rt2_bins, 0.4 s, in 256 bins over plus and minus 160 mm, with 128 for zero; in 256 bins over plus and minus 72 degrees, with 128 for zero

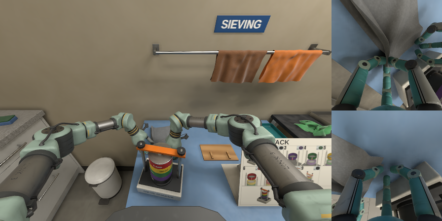R 518 -26 819, -20 14 -97, -98 -2 20, 18, tips 0 -17 147, 15 9 146, -15 9 146. L 559 101 825, -11 -47 -88, 9 -88 46, 2, tips 0 10 146, 7 -4 145, -8 -5 145. Base. Head 0 36. Camera 114 1 1441, 81 0 -59, 0 -100 0

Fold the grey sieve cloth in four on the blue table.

0 128 128 128 128 128 128 217 128 128 128 128 128 128 128 128 128 128 131 127 113 128 129 255 128 128 128 128 128 128 128 128 128 128 128 128 128 128
